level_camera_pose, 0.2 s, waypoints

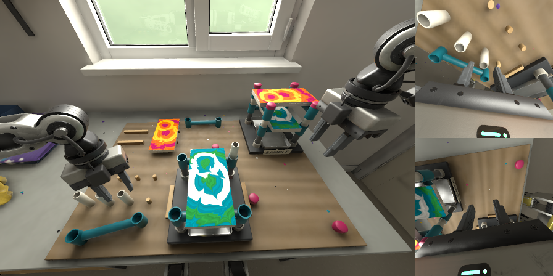R 288 255 234, 0 100 0, 14 0 -99, 42. L -240 367 164, 11 98 -18, 85 0 53, 44. Base. Head -2 45. Camera 464, 0 71 71, 100 0 0
R572564308500600500514500401042 L440592291511598482585500553044 B500500500 E500500

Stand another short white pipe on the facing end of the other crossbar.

L440597291511598482585500553044
